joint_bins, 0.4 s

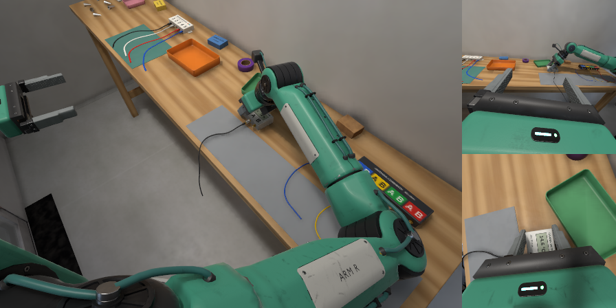R joints 41 49 -38 96 67 -67 168, 688 -306 801, 44 38 -81, 66 -75 1, 54. L joints 44 61 -59 140 14 -24 -130, 499 79 991, 62 -78 -10, -79 -61 -6, 110. Torso joints 546. Camera 115 -358 1339, 59 13 -80, 13 -99 -7

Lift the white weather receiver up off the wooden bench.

128 128 128 128 127 127 130 103 128 128 128 128 128 128 128 255 128
